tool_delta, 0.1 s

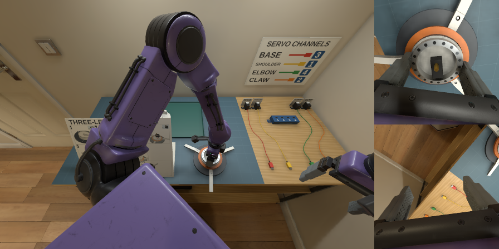R 345 363 79, 0 100 0, -73 0 68, 94. L 118 624 295, 0 100 -1, 32 1 95, 87. Base. Head 43 52. Camera 1479, 0 79 62, 100 0 0

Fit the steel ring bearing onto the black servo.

R500500500 L500500500500500500490 B500500500 E500500
